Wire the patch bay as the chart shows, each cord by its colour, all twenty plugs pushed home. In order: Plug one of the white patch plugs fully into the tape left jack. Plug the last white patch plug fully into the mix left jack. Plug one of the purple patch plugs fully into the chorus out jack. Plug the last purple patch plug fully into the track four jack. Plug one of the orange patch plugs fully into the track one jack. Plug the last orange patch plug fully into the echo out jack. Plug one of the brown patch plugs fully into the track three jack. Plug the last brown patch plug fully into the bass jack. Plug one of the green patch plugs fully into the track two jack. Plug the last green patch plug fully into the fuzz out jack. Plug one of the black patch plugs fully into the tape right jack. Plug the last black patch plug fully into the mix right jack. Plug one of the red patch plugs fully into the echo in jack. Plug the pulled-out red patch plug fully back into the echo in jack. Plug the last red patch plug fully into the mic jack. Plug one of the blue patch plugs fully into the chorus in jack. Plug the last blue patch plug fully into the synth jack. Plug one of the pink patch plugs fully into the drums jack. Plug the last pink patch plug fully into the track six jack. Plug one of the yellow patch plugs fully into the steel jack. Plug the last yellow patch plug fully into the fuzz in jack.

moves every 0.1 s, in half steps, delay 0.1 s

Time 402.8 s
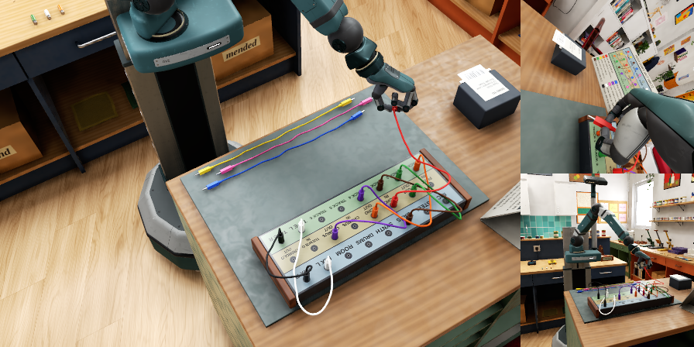C553 R552735466507592461599489492001t517534606i519556607m506545563e463628517

R409494455433462509500
R471504430444472510500
R539512407457482509500
R589516401474488506500
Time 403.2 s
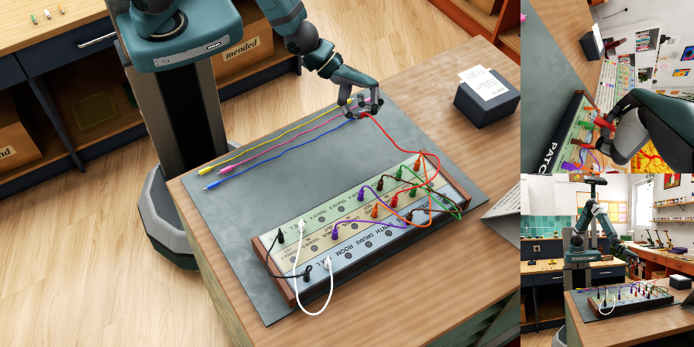C553 R546734452514570430599497517001t517534606i519556607m506545563e462629513

R610516411488494504500
R617516418494498501500
R619520422
R619530422498498499500
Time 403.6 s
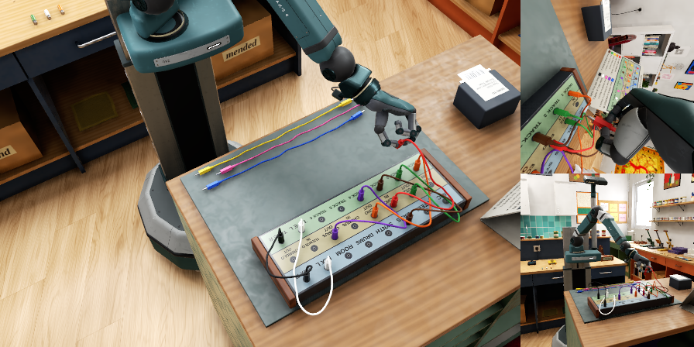C553 R566737436515566426598500520001t517534606i519556607m506545563e476647503

R612540425497498498500
R583554438497500498500
R552566454
R526564470
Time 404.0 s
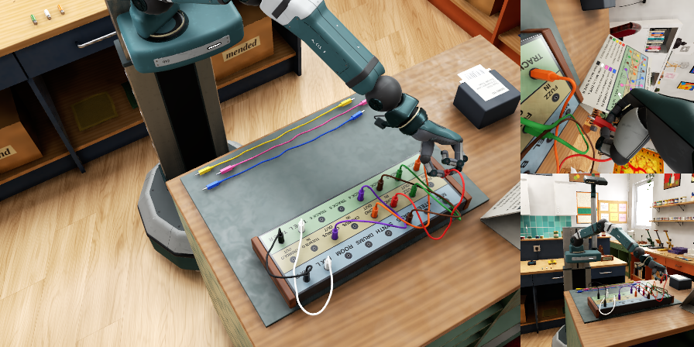C553 R587748419514564425598501520001t517534606i519556607m506545563e486672495

R511552481500502497500
R503530492
R501510498t502511494
hold
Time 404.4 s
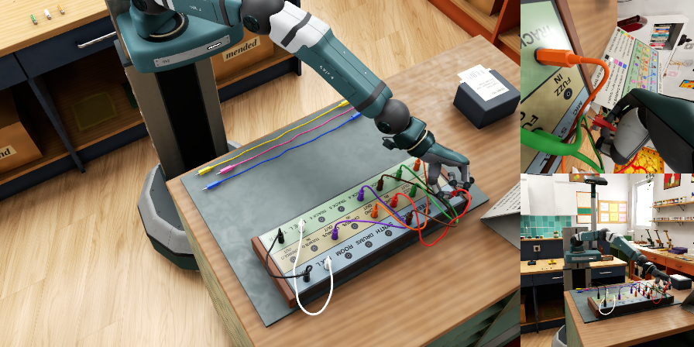C553 R588755417514564425598500519001t517534606i519556607m506545563e487681494

hold
R502510501
R503518502
R502518501
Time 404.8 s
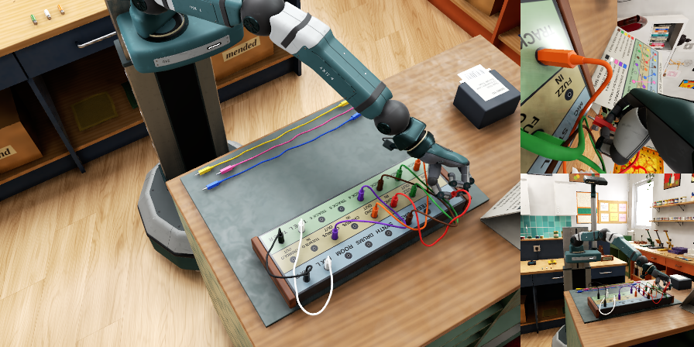C553 R588757417514564425598500519001t518534606i519556607m506545563e487682494

R500512500
R499508502
R499506502
hold
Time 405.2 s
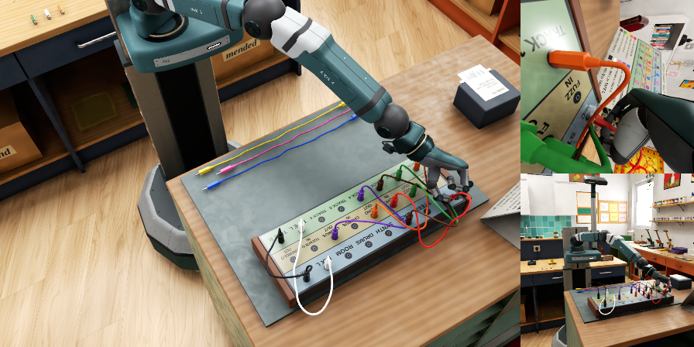C553 R589759417515564425598500519001t518534606i519556607m506545563e488684494

hold
R499504502
R498506506502500501500
R497506508
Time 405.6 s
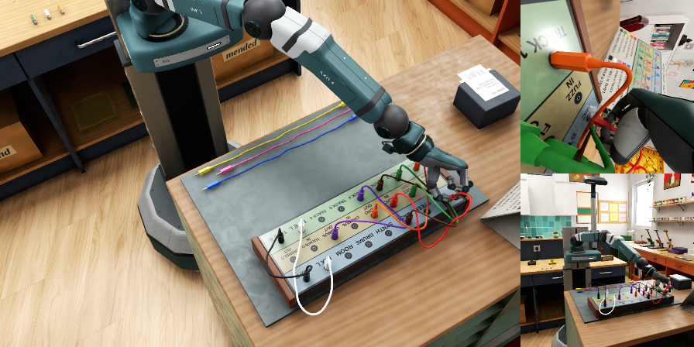C553 R588759418515564425598500519001t517534606i519556607m506545563e488683494

R497508508503500502500
R497508508
R496510509504500501500
R495512511
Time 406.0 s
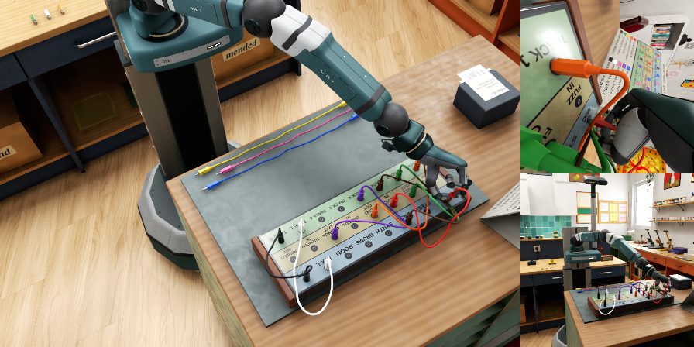C553 R588759419514565426598500519001t517534606i519556607m506545563e488682494

R495512511
R496512509502500501500
R497512505t502510495i502489494
R499512502
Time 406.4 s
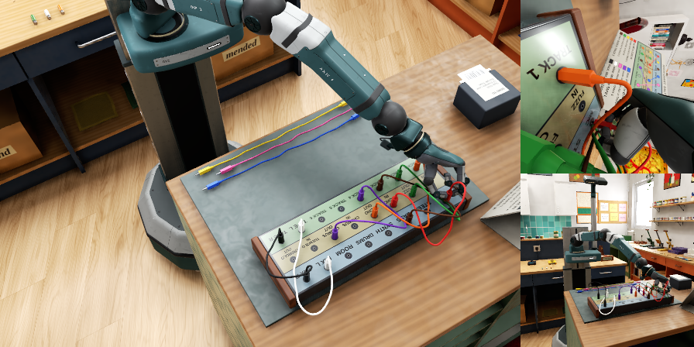C553 R587760421514566427598500519001t517534606i519556608m506545563e488681495

R500512497
hold
hold
hold
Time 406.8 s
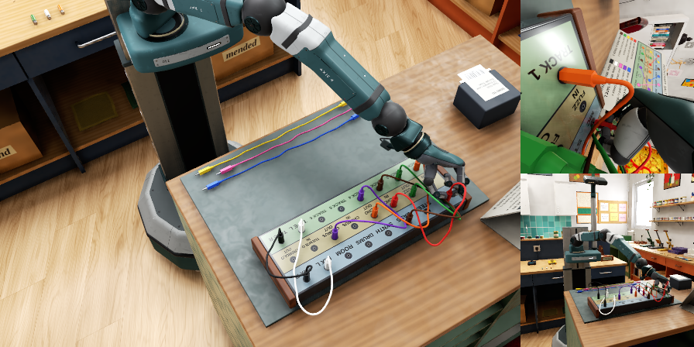C553 R587761420514566427598500518001t517534606i519556608m506545563e488682494

R498506499i502491495m500500501
R498502499t502504498i501497498m500499505
R498500499t501498501i499504500m500499509
R500496500t501496501i499506500m500501508
R500486500i499506500m500500505
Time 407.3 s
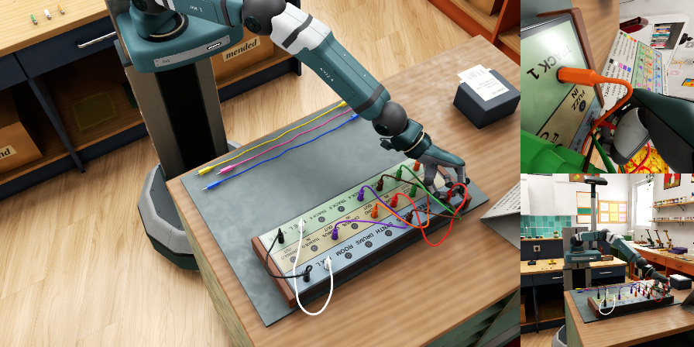C553 R587760420514567427598500518003t517534606i518559608m506543569e488681494

R501474498t500498500m500500504
R501476498i500501500m500500505
R501484498m500500505
R501492498
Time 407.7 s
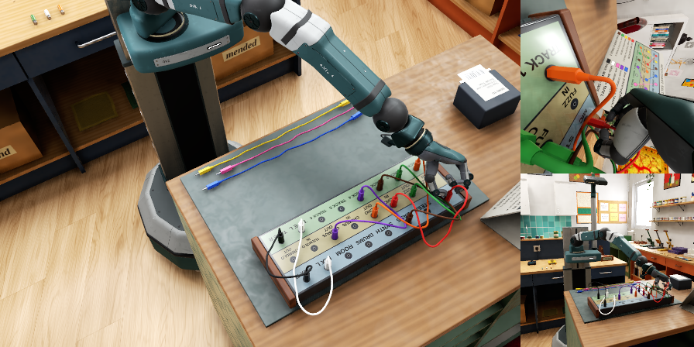C553 R588756420514567427598500518008t518531607i518563608m506544576e487679495

hold
R500498500
hold
hold
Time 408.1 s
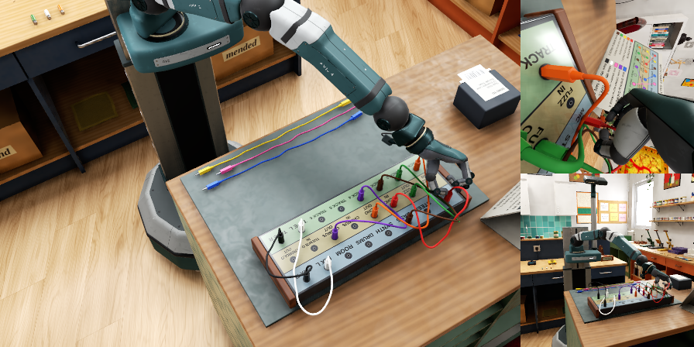C553 R588756420514567427598500518008t518531607i518563608m506544576e487678495

Rm500500499
hold
Rm500500499
Rm500500499
Rt500504500i500497500m500500498
Rt500505500i500495500
R500502503
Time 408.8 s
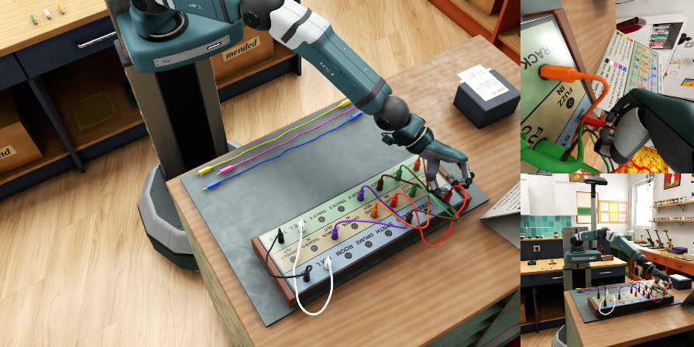C553 R588756420514567427598500518004t518533607i518561608m506544574e487678495

Ri501495500
Rt500500499i501495500
R497502500t500496500i500495500
R497504500i500495500
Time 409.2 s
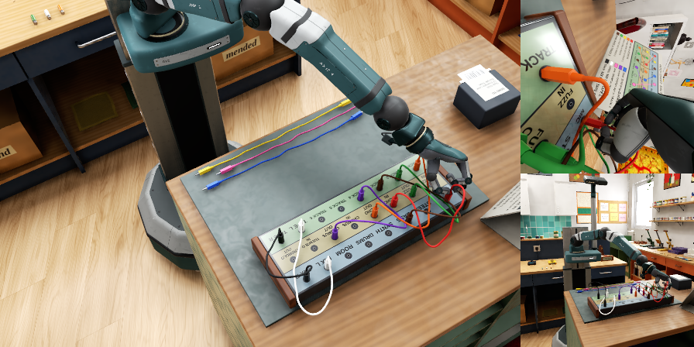C553 R588756420514567427598500519000t517534606i519555608m506543574e487678495

R498504499t500497500i500495499
R500504500i501495499
Ri501495499
R500504500t501505498i501497498
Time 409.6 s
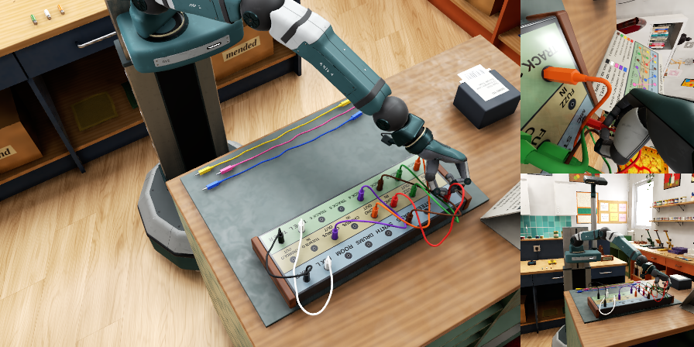C553 R588756420514567427598500519001t517531606i519551608m506543574e487678495

Rt501515493i502489492m500500498
Rt503523488i504482486m500500497
Rt503523486i505479483m500500497
Rt503523485m500500497
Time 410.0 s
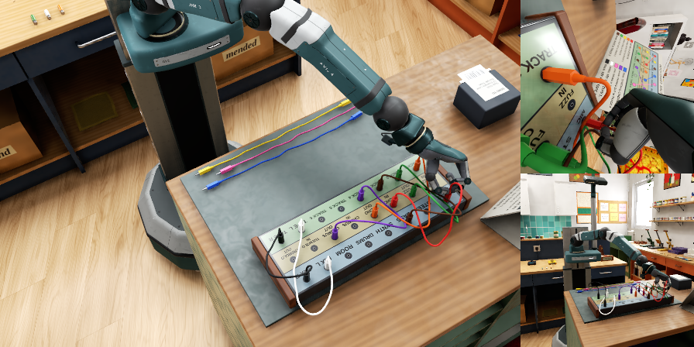C553 R588756421514567427598500518000t517535606i519551608m506544571e487679495

Rt503523485i505478482m500500497
Rm500500497
Rt504523484i506478480m500500497
hold
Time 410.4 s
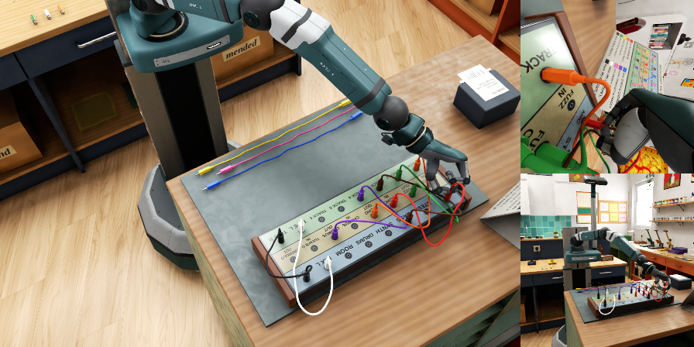C553 R588756421514567427598500518000t517535606i519552609m506544567e487678495

R498508499t504524484i506477480m500500497
R498510499
R498514499m500500497
R498518496
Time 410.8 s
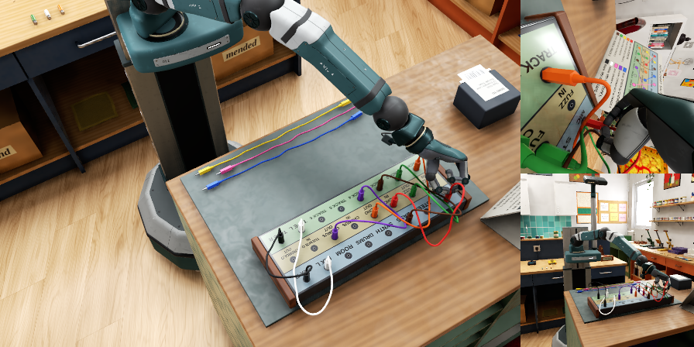C553 R588756421514566427598499518000t517535606i519552609m507544564e487679495

R498522496
R495524497m500501499
R495526497
R495528497
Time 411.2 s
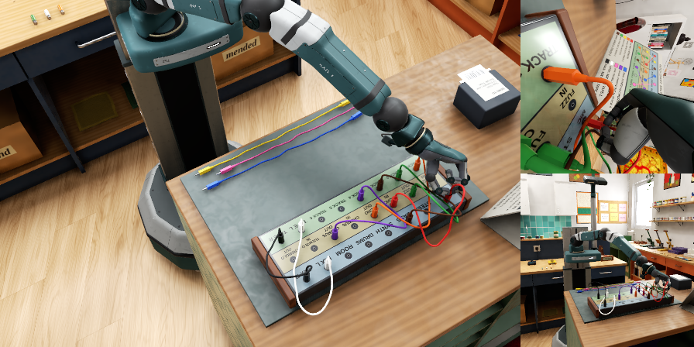C553 R588758420514566427598499518000t518536606i519552609m507545563e488680495

hold
R497522498
R497516498
R498504499
R500500500
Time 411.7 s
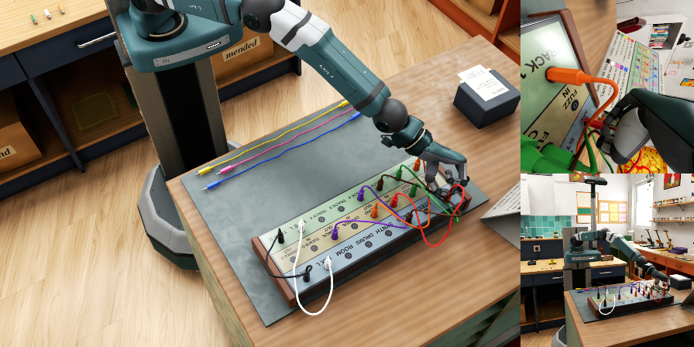C553 R588757420514567427598499518000t518536606i519552609m507545563e488680495

hold
R498500499
Rt503520487i505480483m500501499
Rt502516491i504483487m500501498
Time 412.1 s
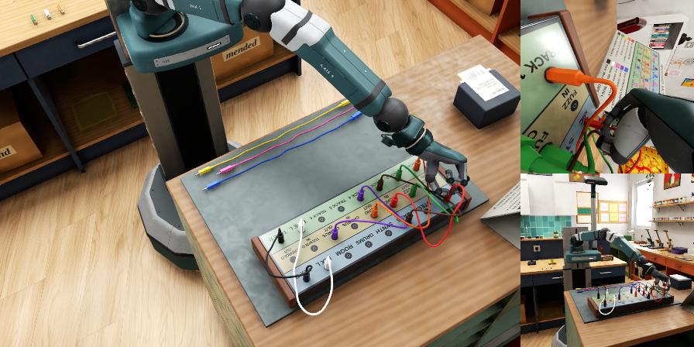C553 R588757420514567427598500518000t518536606i519551609m507545563e487679495

Rt501512493i503486490
Rt501511494i503487491
Rt501506496i502495494m500499503
Rt500498500i500507498m500499505
R499500502t499492501i498514499m500499508
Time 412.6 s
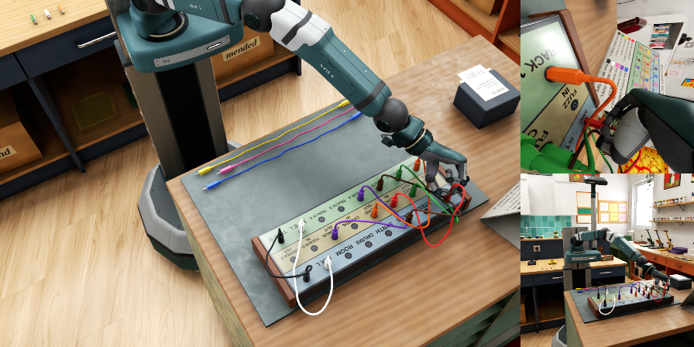C553 R588757420514567427598500518000t518536606i520554608m507545564e487679495

Rt499491502i498515500
Rt499492502i497510500m500500506
Rt500497500i499503500m500500505
Rm500499505
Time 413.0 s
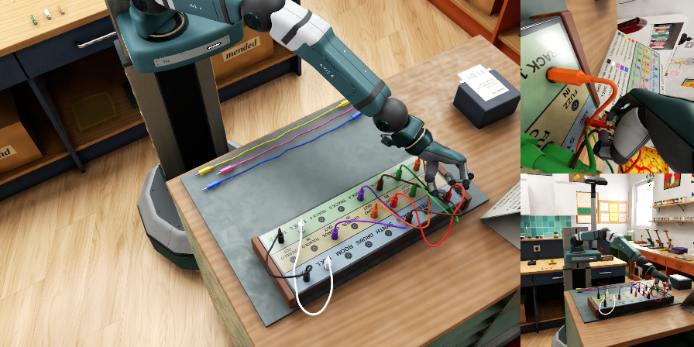C553 R588757420514567427598500519014t517527608i517567608m507544571e487679495

hold
Rt500500499
R500498500m499500501
R499496502
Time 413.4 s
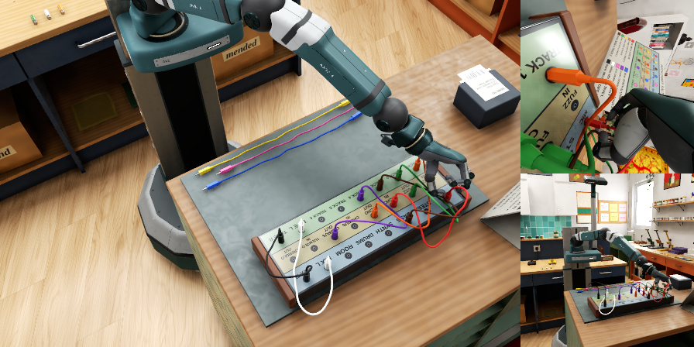C553 R588757421514567427598500519013t517527606i517567608m506543574e487679495

R499492504
R498480513500498500500
R495468524
R494448530500498500500
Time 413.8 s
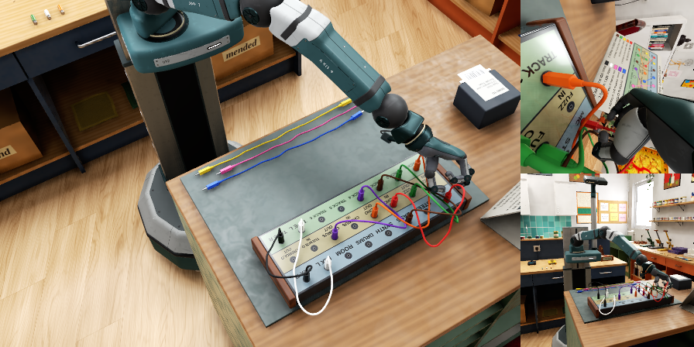C553 R587753423515567427598500520013t517527606i517567608m506543575e487674496

R488438531502498501500
R467450536500498503500
R443472543500498503500
R418480554499498504500
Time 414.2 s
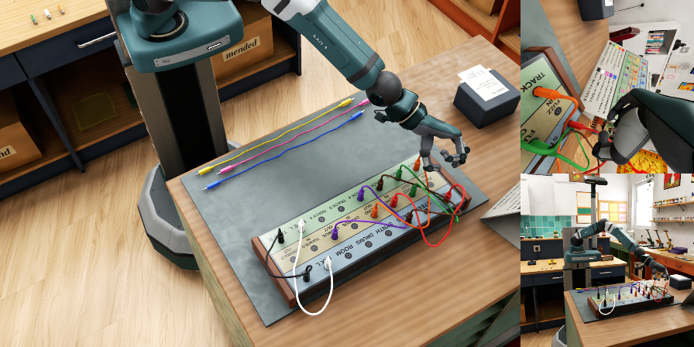C553 R581743431515567427598501521013t517527606i517567608m506543575e482658501

R401478564500498507500
R389474574500496507500
R381474578500496507500
R377474577499496512500
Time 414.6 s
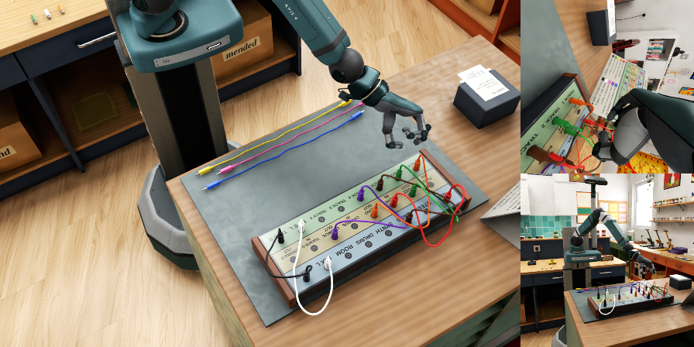C553 R555738449515567427597505524013t517527606i517567608m506543575e470637509

R374478570499492519500
R369484554496486534500
R364490536495478553500
R365494517498470565500
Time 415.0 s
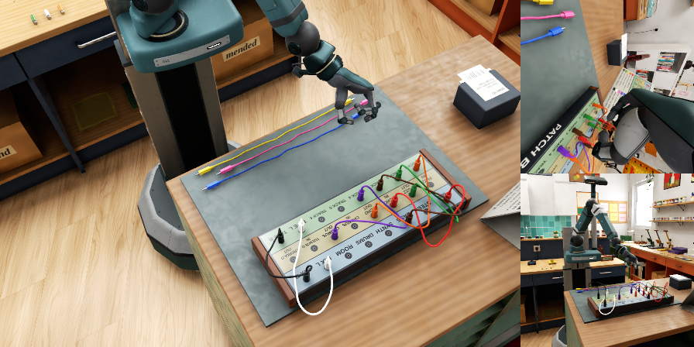C553 R528734460506566425588532536013t517527606i517567608m506543575e454623518

R368498503502466570500
R374502492508460572500
R378504485515456569500
R380504479523456565500
